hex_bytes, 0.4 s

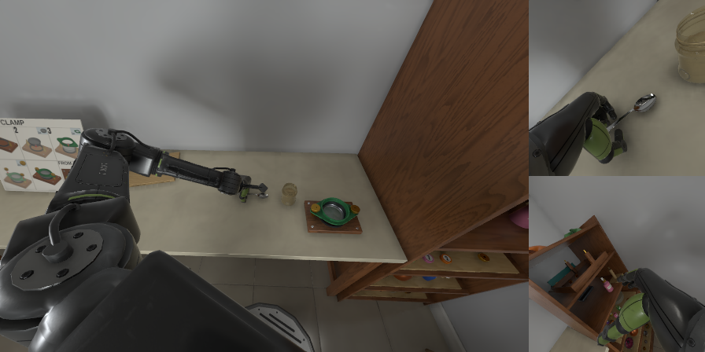R 488 190 -137, -2 37 93, 100 -6 5, 96, tips 15 -12 123, 21 106 124, 4 106 125, -13 107 122, -28 104 102. L -77 617 458, -1 100 -2, -16 -2 -99, 9, tips 18 -30 106, 18 -65 108, 6 -43 75, -10 -40 66, -21 -39 59. Base. Head 29 47. Camera 620, 0 73 68, 100 0 0

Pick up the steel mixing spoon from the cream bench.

7FD8027FD8008008000008008008008008008008008008008008008008008008007FC80385C800800800E67800800800800800800800800800800800800800800800800800800800800
